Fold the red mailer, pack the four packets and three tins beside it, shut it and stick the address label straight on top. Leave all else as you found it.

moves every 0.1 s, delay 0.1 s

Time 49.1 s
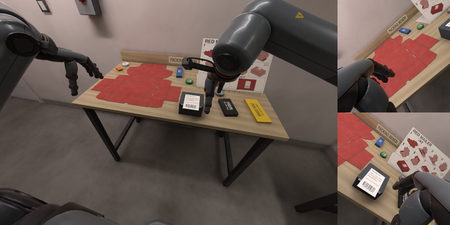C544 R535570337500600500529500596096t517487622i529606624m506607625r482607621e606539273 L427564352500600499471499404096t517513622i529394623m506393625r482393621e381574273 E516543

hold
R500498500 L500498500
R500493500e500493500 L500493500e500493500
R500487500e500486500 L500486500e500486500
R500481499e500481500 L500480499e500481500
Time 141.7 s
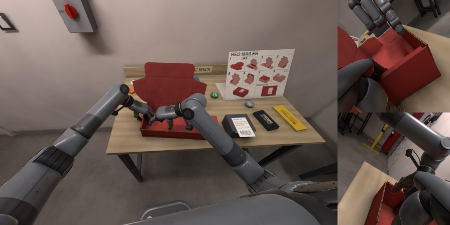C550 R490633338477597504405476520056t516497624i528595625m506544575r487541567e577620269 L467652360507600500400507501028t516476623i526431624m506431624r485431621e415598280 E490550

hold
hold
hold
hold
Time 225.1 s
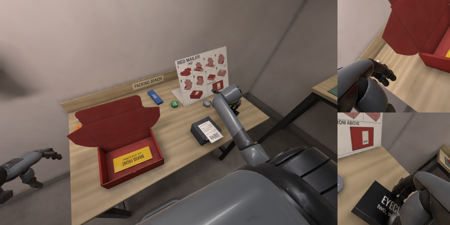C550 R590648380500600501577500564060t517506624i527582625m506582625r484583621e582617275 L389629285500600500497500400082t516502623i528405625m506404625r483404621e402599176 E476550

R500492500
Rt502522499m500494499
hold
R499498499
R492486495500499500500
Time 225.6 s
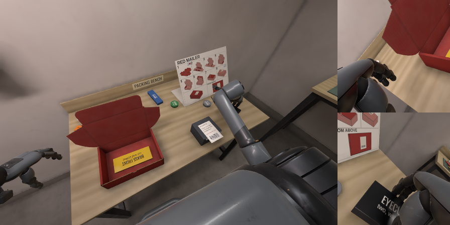C550 R590644380500600500577500564060t517506624i527582625m506582625r484582621e583616276 L389629285500600500497500400082t516502623i528405625m506404625r483404621e402599176 E476550

R483476489500496500500
R470482480500493500500
R459494473499491500500
R454499471499490500500e497506479
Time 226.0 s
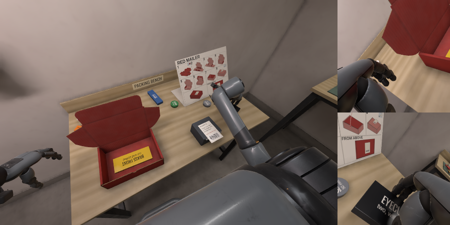C550 R582637375500600501573500568060t517506624i527582625m506582625r484582621e582617273 L389629285500600500497500400082t516502623i528405625m506404625r483404621e402599175 E476550

R453500470499490500500e498505480
R453501470500490500500e496505481
R453501470500490500500e495505483
R453501470499490500500e495504486
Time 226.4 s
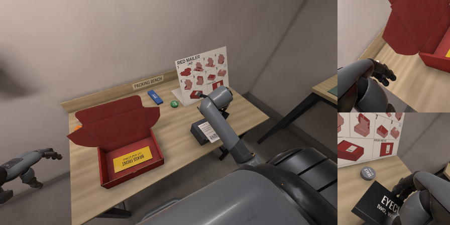C550 R562637362501600501562499578060t517506624i527582625m506582625r484582621e581620265 L389629285500600500497500400082t516502623i528405625m506404625r483404621e402599176 E476550

R453501470499489501500e494503488
R452501471499489501500e494503490
R453501470499490500500e493503493
R453500470500490500500e493503495
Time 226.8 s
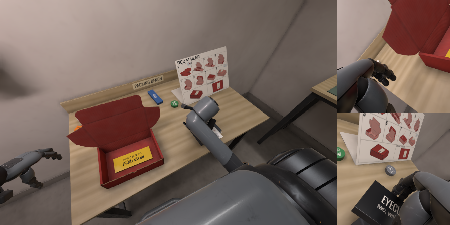C550 R542637349500600500549499587060t517506624i527582625m506582625r484582621e579621259 L389629285500600500497500400082t516502623i528405625m506404625r483404621e402599176 E476550

R452500471500489501500e492504497
R453500471499489501500e489504500
R453500472499490500500e486505503
R452501473499490500500e484505505
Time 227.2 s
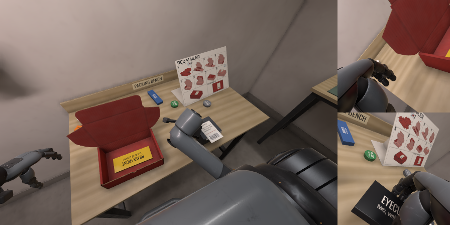C550 R524637338500600501537499593060t517506624i527582625m506582625r484582621e575623258 L389629285500600500497500400082t516502623i528405625m506404625r483404621e402599176 E476550

R451501474499489501500e482506507
R451500476500487501500e481505509
R450500478500484500500e480505511
R450500480499483500500e479504513
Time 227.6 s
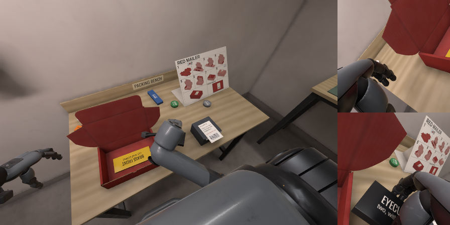C550 R503637326500600500521500598060t517506624i527582625m506582625r484582621e568625261 L389629285500600500497500400082t516502623i528405625m506404625r483404621e402599176 E476550

R450500481499483501500
R449500482499483501500
R448500483499483501500
R448500483500483501500
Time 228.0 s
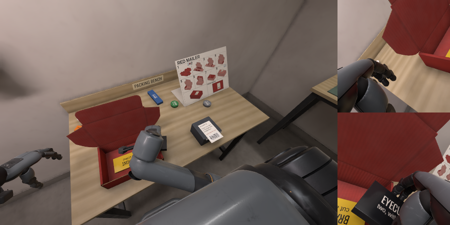C550 R478637317501600500494500600060t517506624i527582625m506582625r484582621e557627266 L389629285500600500497500400082t516502623i528405625m506404625r483404621e402599176 E476550

R449500483500483500500e472498514
R452502483500483500500e474497514
R456506485499484501500e478497511
R470518490499490501500
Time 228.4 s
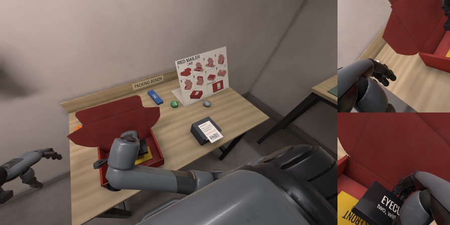C550 R456637309501600501468500595060t517506624i527582625m506582625r484582621e545626272 L389629285500600500497500400082t516502623i528405625m506404625r483404621e402599176 E476550

R485531496500496501500
R495538499e512499508
R500537500e514498512
R502529502e511499506
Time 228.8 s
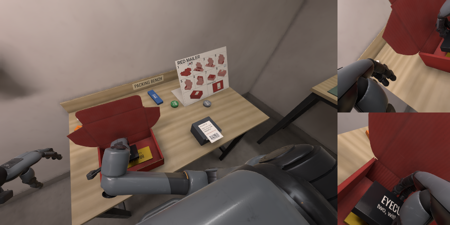C550 R447649306501600500460500591060t517506624i527582625m506582625r484582621e543626275 L389629285500600500497500400082t516502623i528405625m506404625r483404621e402599176 E476550

R501520501
R500510500
hold
hold
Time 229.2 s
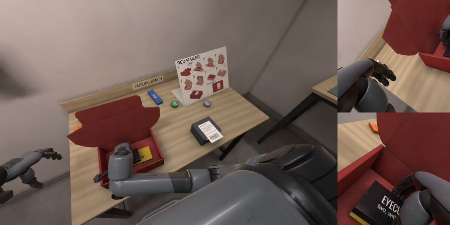C550 R447658306500600500460500592060t517506624i527582625m506582625r484582621e546625276 L389629285500600500497500400082t516502623i528405625m506404625r483404621e402599176 E476550

hold
R501503500
R501504500
R501505500
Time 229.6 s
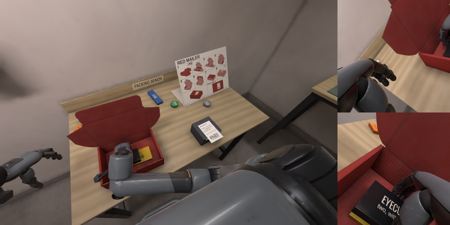C550 R447658306500600500460500592060t517506624i527582625m506582625r484582621e546625276 L389629285500600500497500400082t516502623i528405625m506404625r483404621e402599176 E476550

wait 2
R501503500t500511500i500494500m500497500r500498500
R501501500t500501500i500499500m500499500r500499500
Rt500499500i500501500m500501500r500501500
Rt500499500i500502500m500502500r500502500
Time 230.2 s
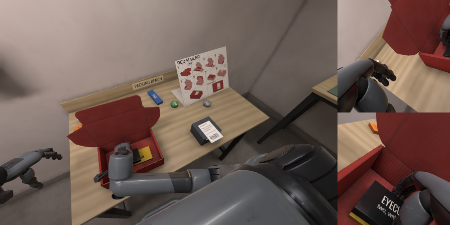C550 R447658306500600500460500592062t517504624i527583625m506583625r484583621e546625276 L389629285500600500497500400082t516502623i528405625m506404625r483404621e402599176 E476550

Rt500499500i500502500m500502500r500503500
Rt500498500i500502500m500503500r500503500
R500500500t500492500i501511500m500510500r499510500
Rm500511500r499510500
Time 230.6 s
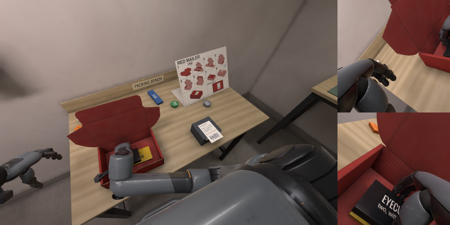C550 R448658306500600500460500592068t517502624i527586625m506586625r484586621e546625276 L389629285500600500497500400082t516502623i528405625m506404625r483404621e402599176 E476550

Rt500497500r499508500
Rt500501500
hold
hold
R500488500
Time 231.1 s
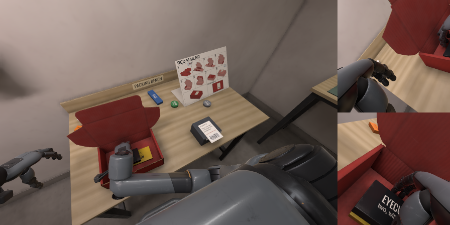C550 R447658306500600500460500592082t517497624i528595625m506596625r483596621e546625276 L389629285500600500497500400082t516502623i528405625m506404625r483404621e402599176 E476550

R500475500
R500464500
R502459501e490498506
R511464505500504500500e496498505
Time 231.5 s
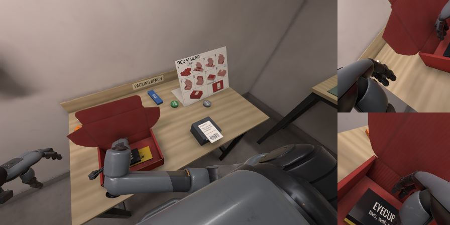C550 R448646306500600500460500592082t517498624i528595625m506596625r483596621e544625276 L389629285500600500497500400082t516502623i528405625m506404625r483404621e402599176 E476550

R523475511500508500500
R536487517500512499500
R545496521500515499500
R548499523500517500500
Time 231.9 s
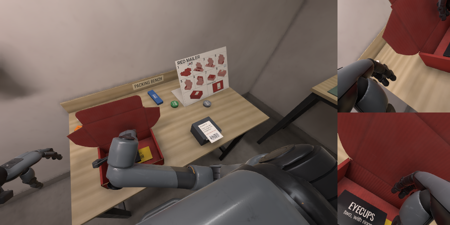C550 R459637312500600500473500596082t517498624i528595625m506596625r483596621e547625276 L389629285500600500497500400082t516502623i528405625m506404625r483404621e402599176 E476550

R548500523500517500500e527501493
R549500523500517499500e526499493
R548500524500517499500e524499492
R548500524500517500500e522498491
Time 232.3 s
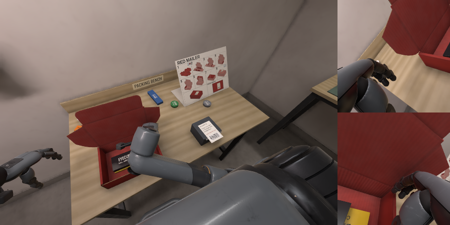C550 R480637322500600500498500600082t517498624i528595625m506596625r483596621e558626273 L389629285500600500497500400082t516502623i528405625m506404625r483404621e402599176 E476550

R548500524500517500500e521498491
R547500524501517499500
R546501526501516499500
R544501529500515499500
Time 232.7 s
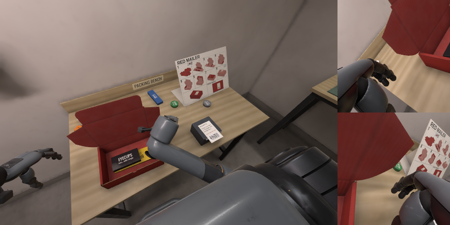C550 R501637333500600500523500597082t517498624i528595625m506596625r483596621e567625268 L389629285500600500497500400082t516502623i528405625m506404625r483404621e402599176 E476550

R541500531500513499500
R539500533500509499500e511495506
R537500535501506500500e513494509
R536499538501505500500e510495511
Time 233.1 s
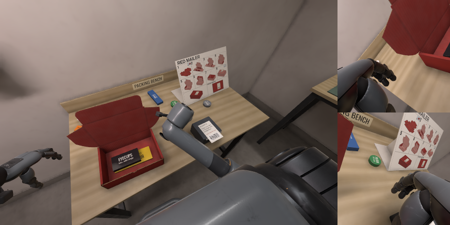C550 R519637346500600499539501592082t517498624i528595625m506596625r483596621e572623268 L389629285500600500497500400082t516502623i528405625m506404625r483404621e402599176 E476550

R534499539500505500500e506495514
R533499540500505500500e505494517
R532500541501504499500
R532500541501504499500
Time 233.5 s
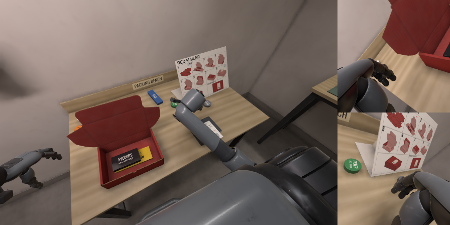C550 R534637363500600499546501589082t517498624i528595625m506596625r483596621e575621274 L389629285500600500497500400082t516502623i528405625m506404625r483404621e402599176 E476550

R532499541501505500500
R533499541501505500500
R533500541501505500500
R532500540501504500500e504487524
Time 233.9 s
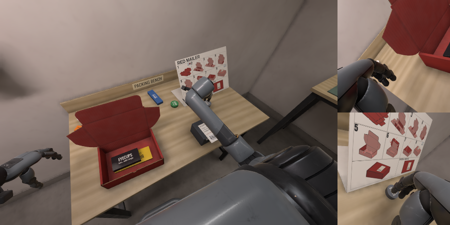C550 R548637381500600499552501586082t517498624i528595625m506596625r483596621e576618283 L389629285500600500497500400082t516502623i528405625m506404625r483404621e402599176 E476550

R532500541501504500500
R532500541501505499500
R530503538501505499500
R522516527
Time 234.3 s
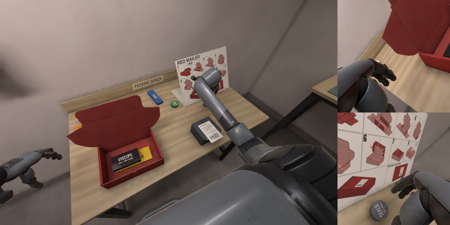C550 R562637399500600500557500582082t517498624i528595625m506596625r483596621e576612294 L389629285500600500497500400082t516502623i528405625m506404625r483404621e402599176 E476550

R512528515501501500500
R504522505
hold
hold
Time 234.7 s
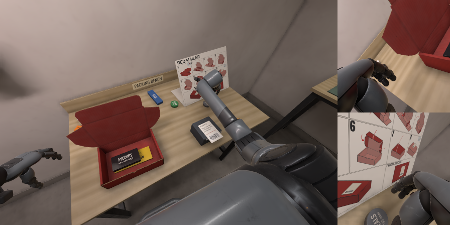C550 R567645405499600500559501581082t517498624i528595625m506596625r483596621e574610298 L389629285500600500497500400082t516502623i528405625m506404625r483404621e402599175 E476550

hold
hold
hold
R500501500
hold
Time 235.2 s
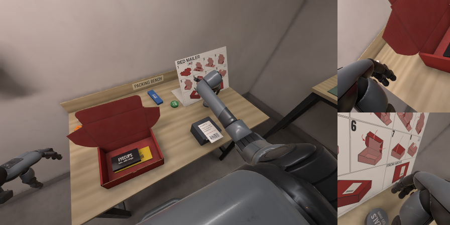C550 R567645405500600500559500581082t517498624i528595625m506596625r483596621e575610298 L389629285500600500497500400082t516502623i528405625m506404625r483404621e402599176 E476550

hold
hold
R501516499t500501500i500499500r500499500
R502531497t500508501i500496501m500498500
R502531497t500502500i500499500m500499500
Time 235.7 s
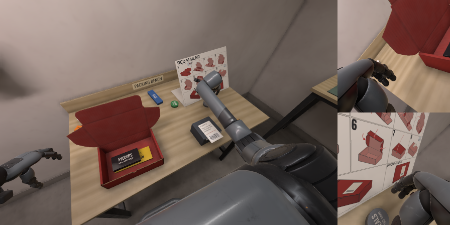C550 R567648405500600501559500581082t517498624i528595625m506596625r483596621e574611297 L389629285500600500497500400082t516502623i528405625m506404625r483404621e402599176 E476550

R501523499t500508501i500496501m500497500
R500518500t500496499i500502499m500500499
R499516500t500496499m500501500
R499510500500500500500m500501500
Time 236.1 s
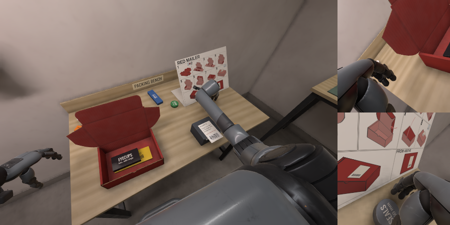C550 R567659404500600500559500581073t517503624i528592626m506594625r483595621e573612295 L389629285500600500497500400082t516502623i528405625m506404625r483404621e402599176 E476550

hold
hold
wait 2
Rt500504500i500496500m500497500r500498500
R501500500t500506500i499494500m500495500r500496500
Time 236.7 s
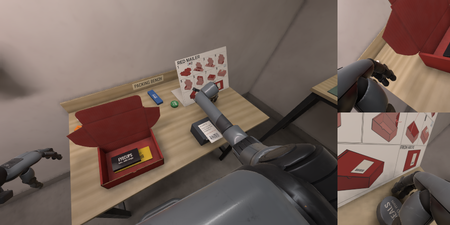C550 R567662404500600500559500581080t517499623i528595624m506595625r483595621e572613295 L389629285500600500497500400082t516502623i528405625m506404625r483404621e402599176 E476550

Rt500506500i499494500m500495500r500496500
Rt500506500i499494500m500495500r500496500
R500500500t500506500i499494500m500495500r500496500
Rt500505500i499494500m500495500r500496500
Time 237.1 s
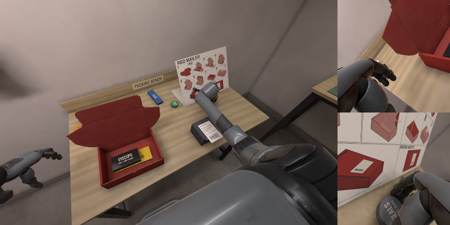C550 R567662404500600500559500581065t517506623i527587624m506589625r484590621e572613295 L389629285500600500497500400082t516502623i528405625m506404625r483404621e402599176 E476550

Rt500505500i499494500m500495500r500495500
Rt500505500i499495500m500495500r500495500
Rt500504500i500495500m500495500r500495500
Rt500499500i500495500m500495500r500495500
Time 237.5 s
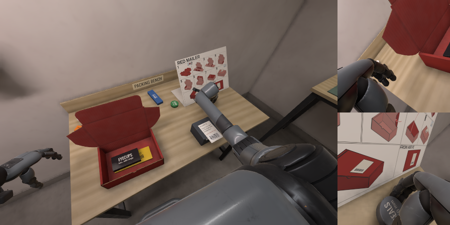C550 R567662404500600500559500581053t517512623i527580625m506582625r484584621e572613295 L389629285500600500497500400082t516502623i528405625m506404625r483404621e402599176 E476550

Rt500499500i500501500m500495500r500495500
Ri500501500m500495500r500495500
Rm500495500r500495500
Rt500505500i500497500m500499500r501494500
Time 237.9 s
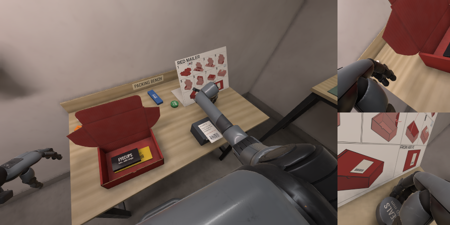C550 R567662404500600500559500581052t517510623i527580625m506577625r485578621e572613295 L389629285500600500497500400082t516502623i528405625m506404625r483404621e402599176 E476550

Rt501514499i499493499m500498499
Rt501522498i499489499m500496499
Rt501521497i499489498m500494498
Rt501522497i499487498m500491498r500499500
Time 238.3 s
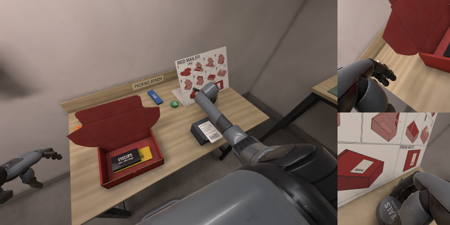C550 R567662404500600500559500581048t516514624i526578625m506578625r485573621e572613295 L389629285500600500497500400082t516502623i528405625m506404625r483404621e402599176 E476550

Rt502521497i499486498r500498500
hold
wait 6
R500496500
R500491500e504497502
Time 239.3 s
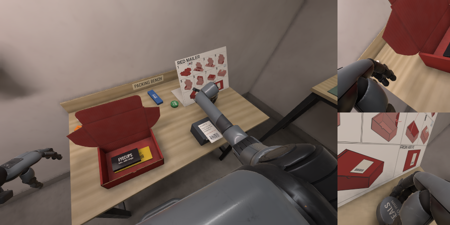C550 R567662404500600500559500581047t516513624i526578624m506577625r485571621e572613295 L389629285500600500497500400082t516502623i528405625m506404625r483404621e402599176 E476550

R500481500e506496502
R500472499e505496503
R500464500t504522496e505495504
R500464500e504494506
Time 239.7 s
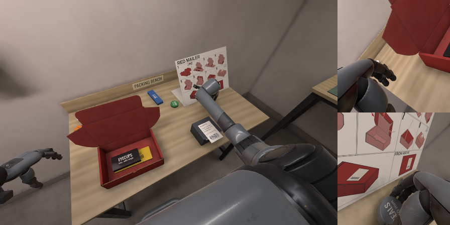C550 R567654404500600500559500581047t516513624i526578624m506577625r485571621e574612296 L389629285500600500497500400082t516502623i528405625m506404625r483404621e402599176 E476550

R499477500e502496504
Re501499503
hold
hold
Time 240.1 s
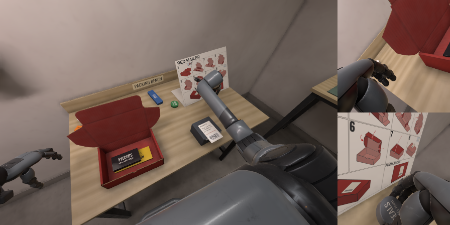C550 R567644404500600500559500581047t517514624i526578625m506577625r485571621e576610297 L389629285500600500497500400082t516502623i528405625m506404625r483404621e402599176 E476550

R496485494500499500500
R490473486500497500500
R480479474500494500500
R470493463499492500500
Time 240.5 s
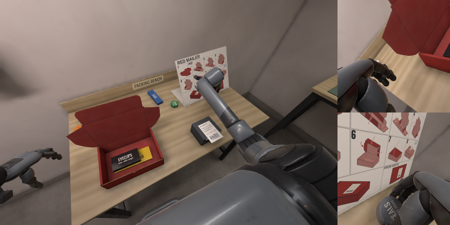C550 R565638401500600500557500582047t517514624i526578625m506577625r485571621e577610296 L389629285500600500497500400082t516502623i528405625m506404625r483404621e402599175 E476550

R466500458499491500500
R465500457499490500500t501521496e505511472
R465500457499490500500e505509474
R465501457499490500500e503508475
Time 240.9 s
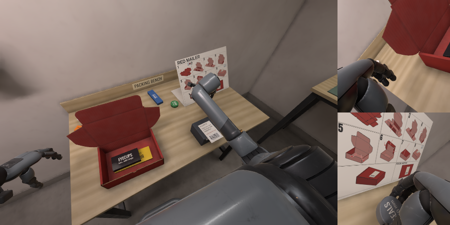C550 R552636385500600500546500589047t517514623i526578625m506577625r485571621e579616285 L389629285500600500497500400082t516502623i528405625m506404625r483404621e402599176 E476550

R464501457500490500500e501508476
R465501458500491500500e501506478
R465501458499491500500
R464501457499490500500
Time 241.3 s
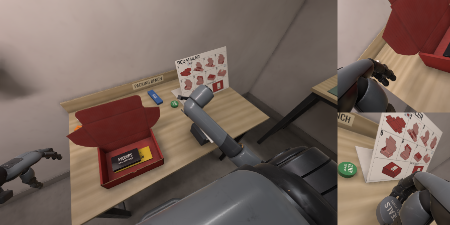C550 R537636366501600501533499594047t516514623i526578625m506577625r485571621e580619274 L389629285500600500497500400082t516502623i528405625m506404625r483404621e402599176 E476550

R464501458499490501500
R463501459499490501500
R462500462499490500500e496503493
R461500464499489500500e495502498
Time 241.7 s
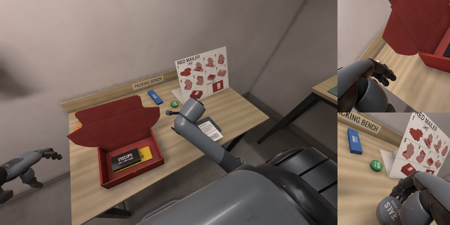C550 R521637348500600501519499598047t516514623i526578625m506577625r485571621e579621267 L389629285500600500497500400082t516502623i528405625m506404625r483404621e402599176 E476550

R458500467499487500500e493503501
R457500469499484500500
R456500472499483501500
R454500474500483501500
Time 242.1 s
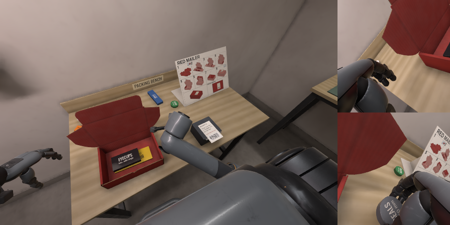C550 R506637335501600500503500600047t516514623i526578625m506577625r485571621e576622267 L389629285500600500497500400082t516502623i528405625m506404625r483404621e402599176 E476550

R453501475500483500500
R453501476499483500500e480504514
R455503478499483501500e482503514
R461507480499484501500
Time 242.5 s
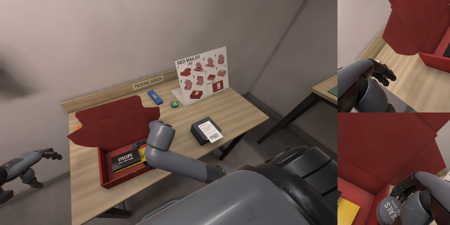C550 R486637324501600500477500597047t516514623i526578625m506577625r485571621e568624272 L389629285500600500497500400082t516502623i528405625m506404625r483404621e402599176 E476550

R475520487500490501500
R488533494
R497539498
R501537500t503521497
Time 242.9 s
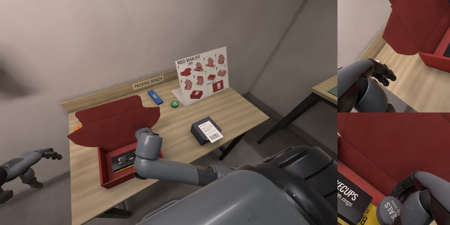C550 R471645317500600500460500592047t516514623i526578625m506577625r485571621e565624273 L389629285500600500497500400082t516502623i528405625m506404625r483404621e402599176 E476550

R501528500
R501518500500500500500
R501509500
hold
